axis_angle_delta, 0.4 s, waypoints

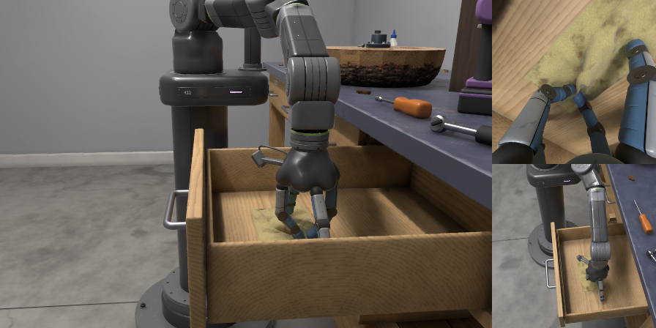R 647 180 633, 1 0 -100, -9 100 0, 1, tips 0 -8 147, 98 0 141, 0 8 146, -101 0 140. Camera 1273 22 953, -95 9 -30, 9 100 0

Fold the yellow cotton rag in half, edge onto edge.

rotation: 0.45 -0.87 -0.22 0.1; gripper: 1.4; thumb: 0.0 -0.7 0.0; index: 1.5 0.0 -1.1; middle: 0.0 0.8 0.1; ring: -1.3 0.0 -1.0
